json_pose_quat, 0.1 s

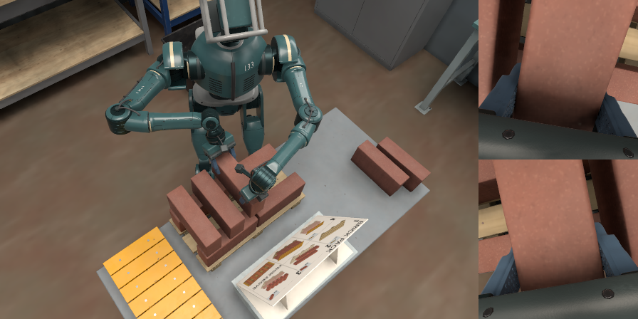R 417 -58 308, 38 22 -90, 50 -87 0, 67. L 549 18 307, -19 -11 -98, -50 86 0, 67. Base. Camera 1101 -146 1536, -50 10 -86, 13 99 4
{"right": {"position": [0.417, -0.058, 0.308], "rotation": [0.058, -0.942, -0.251, -0.217], "gripper": 0.067}, "left": {"position": [0.549, 0.018, 0.307], "rotation": [0.106, 0.259, -0.960, 0.027], "gripper": 0.067}, "base": [0.000, 0.000, 0.000]}

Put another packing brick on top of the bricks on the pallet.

{"right": {"position": [0.414, -0.055, 0.310], "rotation": [0.058, -0.941, -0.252, -0.217], "gripper": 0.056}, "left": {"position": [0.547, 0.022, 0.310], "rotation": [0.106, 0.261, -0.959, 0.028], "gripper": 0.057}}
